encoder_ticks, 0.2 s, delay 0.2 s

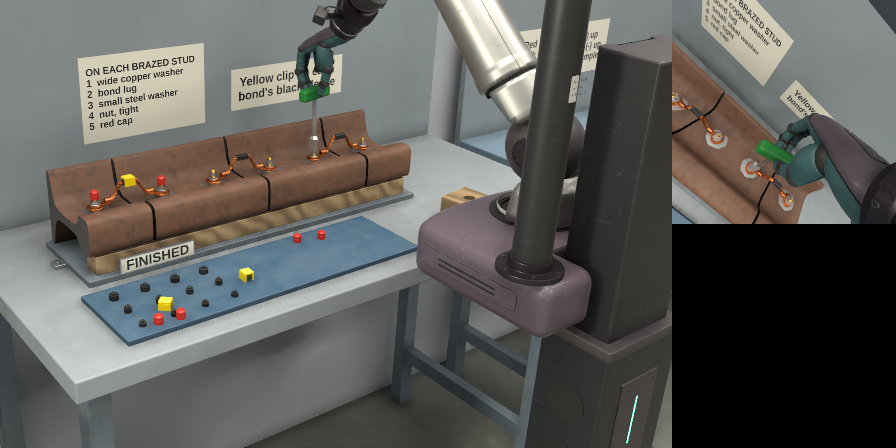R joints -12 41 -34 79 55 41 -55, 684 -49 1043, -1 0 -100, 98 19 -1, 14, tips 15 33 124, 24 61 125, 6 62 125, -10 43 56, -22 42 51. Torso joints 707. Base. Camera -711 1003 1539, 71 -57 -41, -61 -79 4
1913,2510,1664,2947,2671,2513,1428,14,15,33,124,24,61,125,6,62,125,-10,43,56,-22,42,51,707,0,0,2048

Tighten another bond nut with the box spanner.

1614,2695,1266,2933,2533,2548,2234,0,19,63,111,22,47,119,5,48,119,-10,43,56,-21,41,52,706,0,0,2048
